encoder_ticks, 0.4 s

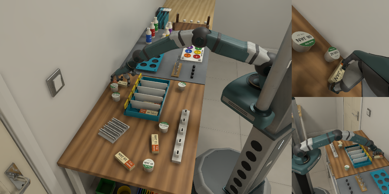R joints -39 68 55 21 -4, 646 486 17, 3 -3 -100, 74 67 0, 58, tips 16 7 124, 21 42 64, 4 117 124. Torso joints 667. Base. Camera -370 969 866, 63 -41 -65, -55 -83 -1
1608,2820,2668,2282,1998,58,16,7,124,21,42,64,4,117,124,667,0,0,2048

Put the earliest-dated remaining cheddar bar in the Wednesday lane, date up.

1602,2802,2677,2288,1843,43,16,16,124,20,42,64,5,107,127,667,0,0,2048
